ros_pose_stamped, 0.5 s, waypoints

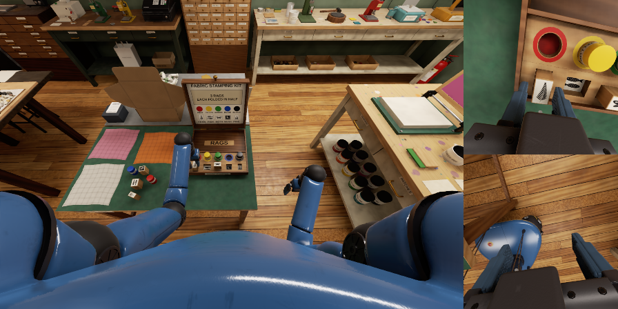R 360 -330 872, 0 0 -100, 0 -100 0, 94. L 525 218 874, 0 -1 -100, 1 -100 1, 40. Base. Head 0 58. Camera 99 0 1657, 53 0 -85, 0 -100 0
right_pose: {position: {x: 0.3603, y: -0.3304, z: 0.8720}, orientation: {x: -1.000, y: 0.000, z: -0.001, w: 0.000}}
right_gripper: {position: 0.0940}
left_pose: {position: {x: 0.5248, y: 0.2180, z: 0.8743}, orientation: {x: 1.000, y: 0.006, z: 0.002, w: 0.004}}
left_gripper: {position: 0.0402}
base: {forward: 0.0000, left: 0.0000, turn_left: 0.000}
head: {pan: 0.001, tilt: 1.012}

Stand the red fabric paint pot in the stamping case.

right_pose: {position: {x: 0.3605, y: -0.3303, z: 0.8721}, orientation: {x: -1.000, y: 0.000, z: -0.001, w: 0.000}}
left_pose: {position: {x: 0.5003, y: 0.2911, z: 0.9039}, orientation: {x: 1.000, y: 0.006, z: 0.000, w: -0.001}}
left_gripper: {position: 0.0476}
base: {forward: -0.0001, left: 0.0003, turn_left: 0.000}
head: {pan: 0.004, tilt: 1.012}
